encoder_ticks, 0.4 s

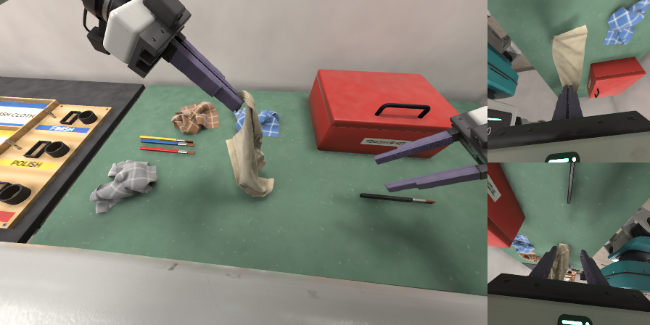R joints 68 88 -66 109 132 -76 -73, 369 -280 959, 1 70 -71, -100 2 0, 60. L joints 100 53 -76 111 126 -68 -30, 401 52 1089, -1 -71 -70, 100 -1 0, 2. Torso joints 310. Base. Head 6 54. Camera 142 8 1269, 58 6 -81, 10 -99 0
2827,3053,1292,3294,3552,1182,1221,60,3188,2646,1178,3310,3485,1277,1703,2,310,0,0,2048,2114,2667

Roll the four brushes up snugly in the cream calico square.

2828,3053,1293,3294,3552,1181,1223,60,3179,2668,1229,3300,3561,1316,1679,0,309,0,0,2048,2114,2667
